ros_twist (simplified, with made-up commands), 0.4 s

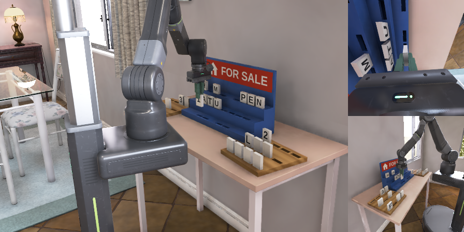R 404 361 911, 0 -1 -100, -95 -31 1, 11. Base. Camera -203 -1191 1391, 28 90 -33, 95 -31 -5

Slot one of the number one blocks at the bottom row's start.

twist: {linear: {x: -0.004, y: 0.019, z: -0.004}, angular: {x: 0.02, y: -0.01, z: -0.11}}
gripper: {position: 0.000}
cmd_vel: {linear: {x: 0.000, y: 0.000}, angular: {z: 0.000}}
